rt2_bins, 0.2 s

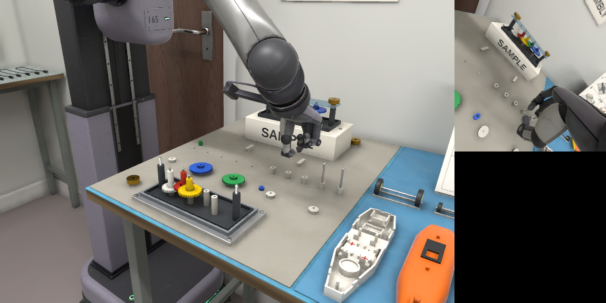R 570 -107 80, 0 1 -100, 13 99 1, 6, tips 15 26 91, 15 52 91, 6 37 62, -9 34 55. Base. Camera 822 -649 342, -55 73 -40, 80 60 0

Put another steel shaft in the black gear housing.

0 144 148 122 127 129 124 238 128 128 128 128 128 128 128 128 128 128 128 128 128 128 128
